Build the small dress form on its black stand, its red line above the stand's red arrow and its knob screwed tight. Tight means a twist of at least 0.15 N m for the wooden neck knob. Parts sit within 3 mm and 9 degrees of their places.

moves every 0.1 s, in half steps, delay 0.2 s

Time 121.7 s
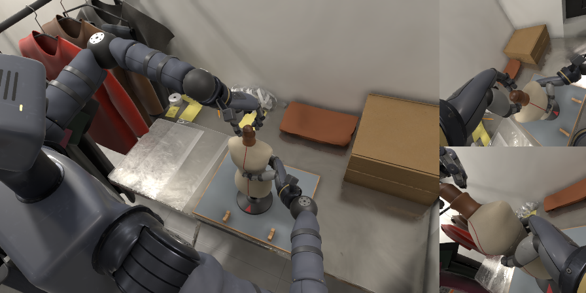C550 R500697393411517542542499591070t515504624i521589626m504588625r487586621l472606601e520676274 L500656394501600499431500428035t515478625i524429625m506429625r490460566l478462559e416602423

L500500500501454503500
hold
hold
hold
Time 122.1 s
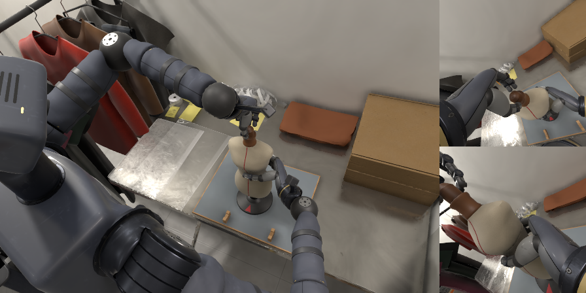C550 R500697393411517542542499591070t515504624i521589626m504588625r487586621l472606601e520676274 L500655394501600500465500406034t515478625i524429625m506429625r490460566l478462559e424599416

hold
hold
hold
hold
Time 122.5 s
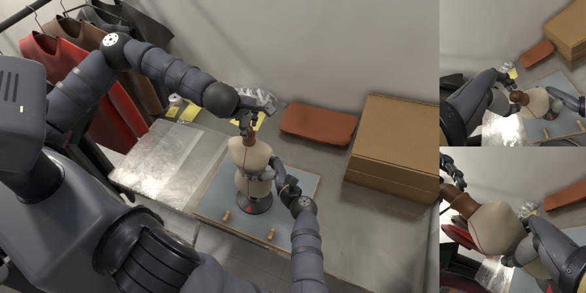C550 R500697393411517542542499591070t515504624i521589626m504588625r487586621l472606601e520676274 L500656394500600500465500406034t515478625i524429625m506429625r490460566l478462559e424599416

L497500501
hold
hold
hold
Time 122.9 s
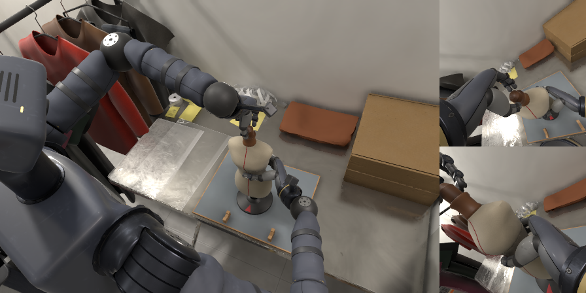C550 R500697393411517542542499591070t515504624i521589626m504588625r487586621l472606601e520676274 L500656394500600500465500406034t515478625i524429625m506429625r490460566l478462559e424599416

Lt500494500i500505500m500505500
hold
Lt500494500m500505500
L498500499t500499500i500505500m500505500
Li500505500m500506500
